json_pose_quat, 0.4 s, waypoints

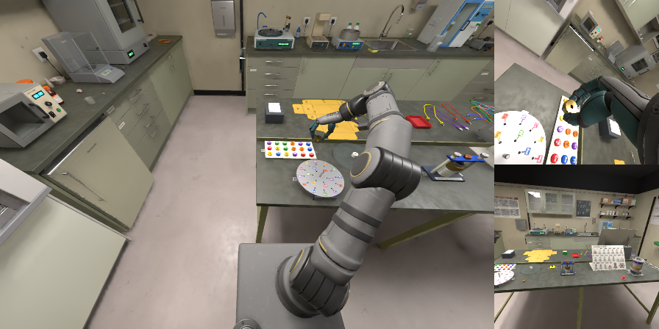R 525 -123 257, 1 5 -100, 35 93 5, 21, tips 13 21 104, 21 55 105, 6 54 105. Base. Head 0 50. Camera 17 160 687, 64 0 -77, 0 -100 0
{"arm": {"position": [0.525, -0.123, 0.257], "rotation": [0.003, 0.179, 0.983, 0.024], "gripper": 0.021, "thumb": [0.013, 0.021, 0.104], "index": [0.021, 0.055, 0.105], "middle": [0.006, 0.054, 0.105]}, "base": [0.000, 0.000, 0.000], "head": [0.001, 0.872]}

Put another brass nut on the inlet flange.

{"arm": {"rotation": [0.003, 0.179, 0.983, 0.025], "gripper": 0.005, "thumb": [0.014, 0.031, 0.102], "index": [0.020, 0.052, 0.104], "middle": [0.005, 0.051, 0.104]}, "base": [-0.002, -0.054, -0.002], "head": [0.012, 0.872]}
